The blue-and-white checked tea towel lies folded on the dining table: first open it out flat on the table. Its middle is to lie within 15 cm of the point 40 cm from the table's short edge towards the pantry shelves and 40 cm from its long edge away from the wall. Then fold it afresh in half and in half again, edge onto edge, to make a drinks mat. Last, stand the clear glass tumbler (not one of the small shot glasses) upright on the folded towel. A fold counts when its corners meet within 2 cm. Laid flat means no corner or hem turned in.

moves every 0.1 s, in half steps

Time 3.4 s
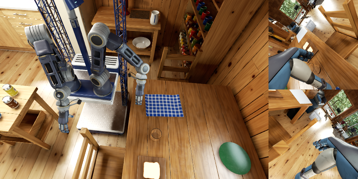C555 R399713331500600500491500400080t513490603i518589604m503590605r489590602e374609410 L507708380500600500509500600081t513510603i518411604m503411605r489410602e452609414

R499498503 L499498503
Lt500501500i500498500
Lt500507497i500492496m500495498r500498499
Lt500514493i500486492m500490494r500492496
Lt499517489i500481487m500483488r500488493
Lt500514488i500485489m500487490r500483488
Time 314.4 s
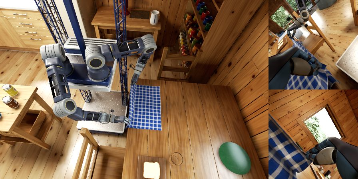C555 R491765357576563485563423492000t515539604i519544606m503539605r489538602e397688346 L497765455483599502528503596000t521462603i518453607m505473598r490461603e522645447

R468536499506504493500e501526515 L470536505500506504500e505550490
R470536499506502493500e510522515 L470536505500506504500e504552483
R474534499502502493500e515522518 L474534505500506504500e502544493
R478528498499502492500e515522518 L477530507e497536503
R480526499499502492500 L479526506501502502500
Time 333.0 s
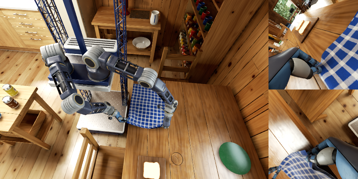C555 R490771363598500481497599484000t512535605i518542605m504544606r489538602e411680349 L562770353500600500519500598000t513469604i518456606m504459606r490462602e520660384

hold
hold
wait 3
R500496500496500500500 L500494500
R500484489485500501500 L501484491
R500468477475498503500 L500472478500498500500
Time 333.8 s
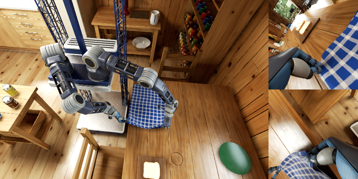C555 R490769362598499481496597477000t511536605i518541605m503544606r489538602e412679349 L562768351500600500519500598000t513469604i518456606m504459606r490462602e520659384

R502452465463496505500 L503458467
R503442456455496506500 L504450460500498500500
R506438453452496508500e535446508 L505446457500496500500e493460481
R503438452450498508500e534446511 L505444456
R504436454449496506500t509541471e524452508 L505444457499496498500
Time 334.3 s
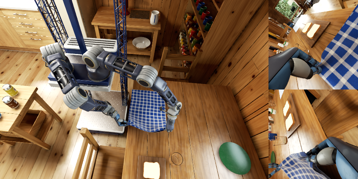C555 R491754349599499485491578438000t510536604i518541605m503544606r489538602e419665350 L564755340500600500516500599000t513469604i518456606m504459606r490462602e518650378

R503436452451496506500e520456507 L505444457499496498500
R503436450453496507500 L503442456
R503434450455496506500 L503440456500498500500
R500434449458496503500 L502440454500496500500
R499432447462494501500 L501436452500496500500
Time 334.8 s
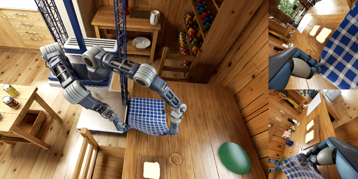C555 R492737335600500490492546412000t510537604i518540605m503545606r489538602e423653351 L565740327500600500513500599000t513469604i518456606m504459606r490462602e514640372

R499430447464494501500 L501434452500496500500
R499430447464494501500e498456501 L499434453498496501500
R499432447465492503500e499456503 L500436455498496501500
R500432449467492502500 L500438455500496500500
R499444458472496500500 L500446461
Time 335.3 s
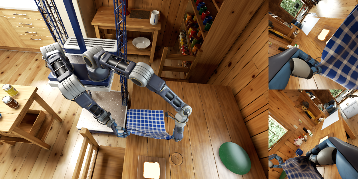C555 R492719321600500497497516401000t509538604i518540605m503546606r489538602e422642351 L565723314500600500509500600000t513469604i518456606m504459606r490462602e508632366

R497460469480498499500 L499462475
R497478486489498500500t510539472 L498478490
R499490496 L499490496
hold
R499498503500500500500
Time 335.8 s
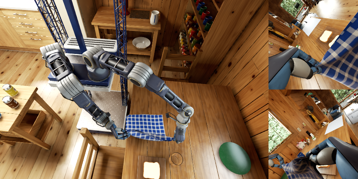C555 R492715318600499498498509400000t509538604i518540605m503546606r489538602e421639351 L565719311500600500509500600000t513469604i518456606m504459606r490462602e507631364

hold
hold
hold
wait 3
R500492500498502501500 L500484500
R503488497496502500500 L504470499
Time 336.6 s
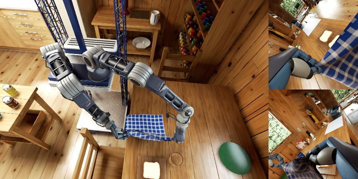C555 R492715317600500498498508400000t509538604i518540605m503546606r489538602e421639351 L565719311500600500509500600000t513469604i518456606m504459606r490462602e507631364

R505486496496502500500 L507462495
R503486497496504500500 L507464495
R504484499494504500500 L505466496
R504488499 L504470499
R502492499 L502480499
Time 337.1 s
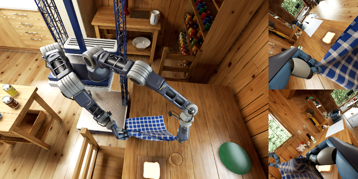C555 R494712316600500495495504400000t509538604i518540605m503547607r489538602e422638351 L567710310500600500509500600000t513469604i518456606m504459606r490462602e506628365

hold
hold
hold
hold
hold
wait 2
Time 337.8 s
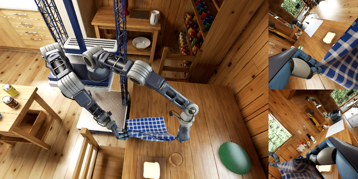C555 R494712316600500495495504400000t509538604i518540605m503547607r489538602e422638351 L567709310500600500509500600000t513469604i518456606m504459606r490462602e506628365

R497500499498500501500 L499500503500498500500
R498510488496494500500 L499516513500490500500
R498522477494486500500 L498534524500482500500
R498530471491482499500 L499544530500478500500
R497530475489482500500 L499546532500478500500
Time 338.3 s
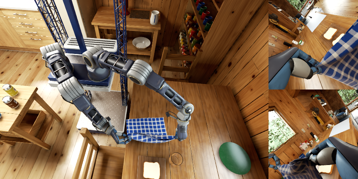C555 R494717311600499505505498400000t509538604i518540605m503547607r489538602e421644350 L568718314500600500496500600000t513469604i518457606m504459606r490462602e506627365

R494536496486488503500 L497546537497484499500e513498518
R494540519484494504500 L495544543493492498500
R495542538482496503500 L495540544491498499500
R494540545480498503500e522540518 L494540545491500499500
R492542548481498505500 L494540547493500498500
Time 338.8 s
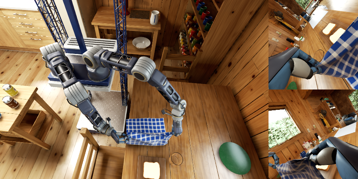C555 R493728318599505511511483402000t509538604i518539605m503547607r489538602e423656351 L567730325501600494491506599000t513469604i518456606m504459606r490462602e511628372

R494542547481498505500 L494540547493500498500
R494542547480500503500 L494538545491500499500
R494542547478500504500 L494538545491500499500
R494540547478498504500 L494540545491500499500
R494540545481498505500 L495538543491500499500
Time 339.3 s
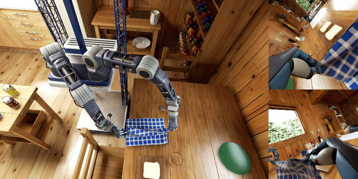C555 R491741330599511510513465407000t509538603i518539605m503548607r489538602e427667356 L566741337502599486491514599000t513469604i518456606m504459606r490462602e517634380

R494536541484498504500m502481490 L493534539494500500500
R496526534486500503500 L495526532494500500500
R496514518492500501500 L496514518
hold
hold
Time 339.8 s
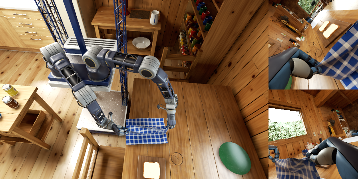C555 R491746336599514510515458410000t508538603i518539604m502547607r489538602e428674359 L565746342501598483491517598000t513469604i518456606m504459606r490462602e520638385

R499496503
hold
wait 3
R497510514489498504500 L499510513493500498500
R496524529478496508500 L497524525489500498500
R495532538471496513500 L496532534485502499500
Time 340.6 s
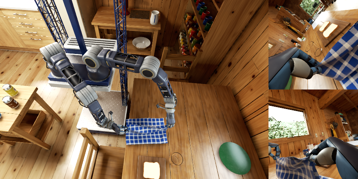C555 R491750339598519510518450415000t508538603i518539604m502547607r489538602e429676361 L565750345502597478491523597000t513469604i518456606m504459606r490462602e521641388

R494536541469496514500 L496534534482504498500
R495538543466494513500 L495538538482504498500
R495538544466494513500e518532536 L494538536480502499500
R495536543467496515500 L494536536480502499500
R497536542467494515500 L494536536482502498500
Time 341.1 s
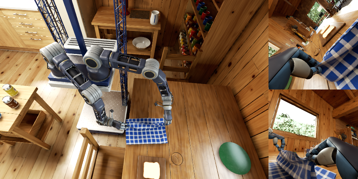C555 R490761350594535506530430435000t508538603i518539604m502548607r489538602e434684370 L564760353502592461494539592000t513469604i518456606m504459606r490462602e525655399

R497532537470492511500 L495534532484502497500
R497528533472490511500 L495530527485502499500
R497526531473488512500 L497526525487502499500
R497526531473488512500 L497526525487502499500
R496526529472488511500 L497528525487502499500
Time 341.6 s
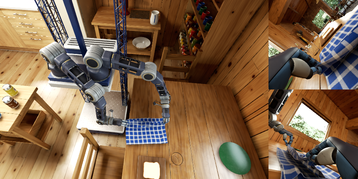C555 R489769359589546505544420459000t508538603i518539604m502548607r489538602e436690377 L564769360502586449497551586000t513469604i518456606m504459606r490462602e525670408

R495526527474488510500e496514508 L498528524487500499500
R499522526476490509500e489508493 L500522522489500500500
R498518522480492510500e493504494 L498518518491500499500
R497508514489494504500e497502497 L498510511494500500500
R498502505
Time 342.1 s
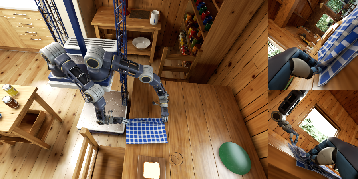C555 R489774364585552503552418476000t508539603i518539604m502548607r489538602e435692377 L563774364502582443497557582000t513469604i518456606m504459606r490462602e521682413

hold
hold
R498488490509504496500 L499486492506500498500
R499476479521508492500 L499474479510500498500
R497462469532512488500 L501460468515502501500
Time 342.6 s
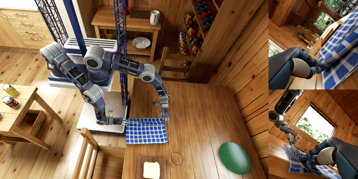C555 R489771361587549505547419465000t508538603i518539604m502548607r489538602e434691375 L563771361502585447497553585000t513469604i518456606m504459606r490462602e523677411

R496456461539514483500 L500454461520502501500
R498452456540516483500 L501448457522500500500
R498452456542516482500 L499448458522500500500e505418456
R498450456542516482500 L501448457522502502500
R497452458542518482500 L501450457522502502500
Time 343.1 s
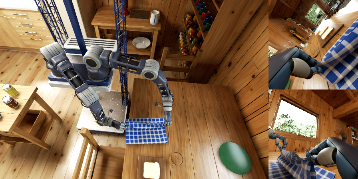C555 R489758348595531507527433430000t509538604i518539604m502547607r489538602e429684365 L564758349501594465498535594000t513469604i518456606m504459606r490462602e525656398

R499452458542518482500 L500450455522500500500
R498452456542516480500 L500450455522500500500
R499450451539512483500 L499446451520500501500
R500448449536508487500 L500444449517500500500
R500444444532506488500e482448468 L502442442515500499500
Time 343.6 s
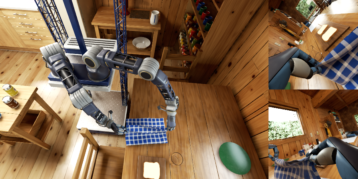C555 R489745335599514503509461408000t508538604i518539604m502548607r489538602e423674355 L564744336501599483498517598000t513469604i518456606m504458606r490462602e519640383

R499444441530504489500e481446471 L501442440513500501500
R501442440528502489500 L500440438513500501500
R500442438528502489500 L500440438513500500500
R498444439529502491500 L499440436513500500500
R500446442529502491500 L501442440513500500500
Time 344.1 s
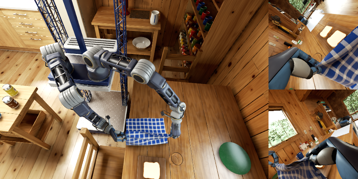C555 R489730318600504503504486401000t508538604i518539604m502548607r489538602e416659347 L564729319500600495498505600000t513469604i518456606m504459606r490462602e510631370

R499454453522502492500 L501454451511500500500
R501466468517502494500 L500466466509500501500
R498482484 L500480483
R499492496 L499492496
hold
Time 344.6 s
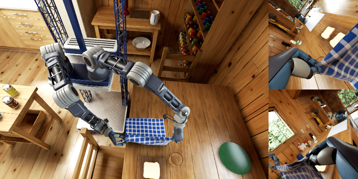C555 R489724311600500502502496400000t508538604i518539604m502548607r489538602e413653345 L564723313500600500498500600000t513469604i518456606m504459606r490462602e506630364

hold
hold
hold
hold
hold
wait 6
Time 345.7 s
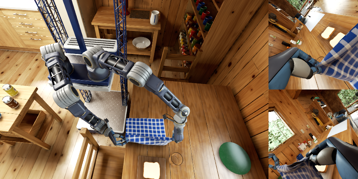C555 R489724311600500502502496400000t508538604i518539604m502548607r489538602e413653345 L564723313500600500498500600000t513469604i518456606m504459606r490462602e506630364

R493512505505504507500 L494510496500504500500
R488526507507508512500 L491522493500508500500
R489532515504506511500 L491528504497506499500
R493530526499504509500 L494526517496504500500
R495526532496502508500 L496526529496502500500
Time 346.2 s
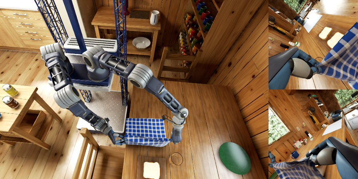C555 R487731314600508498498499400000t508538604i518539604m502548607r489538602e414654345 L563729313500600499502501600000t513469604i518456606m504459606r490462602e507633364

R498524535496500508500e517510511 L496524534496500500500
R498524535496500506500e517516511 L496524534496500500500
R496524536496500506500e515516511 L498524535494500500500e518508525
R496524536496500506500 L497524533e521508528
R498522535496498506500 L498522535496500501500e519508527
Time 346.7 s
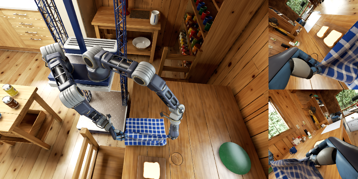C555 R487738323599514498498495400000t508538604i518539605m502548607r489538602e418658348 L563737322500600494502506600000t513469604i518456606m504459606r490462602e512635370

R497522533498498505500 L497522531496500500500e514510520
R497518527498500505500 L497518527496500500500e512512515
R499510515 L497510516
hold
R499498503
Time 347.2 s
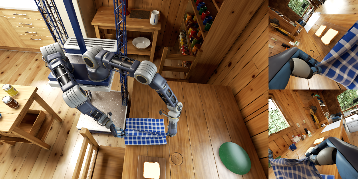C555 R487742328598517498499493400000t508538604i518539605m502548607r489538602e420661350 L563741327500600492502508600000t513469604i518456606m504459606r490462602e514637374

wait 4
L498496501
hold
hold
hold
R498498511499500503500 L499506513498500501500
